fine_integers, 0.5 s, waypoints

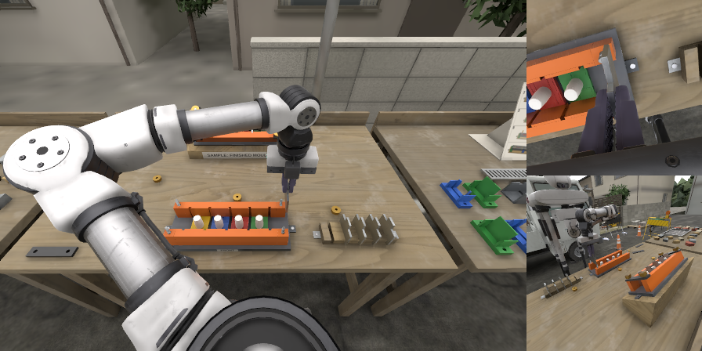R 613 -65 166, 1 0 -100, -4 -100 0, 5. Base. Head 0 45. Camera 251 0 572, 71 0 -71, 0 -100 0
61263,-6457,16590,31406,-629,117,532,0,0,0,5,7862

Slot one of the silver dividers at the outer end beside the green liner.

58424,-1796,13632,31451,-41,64,0,2,11,1,1,7863
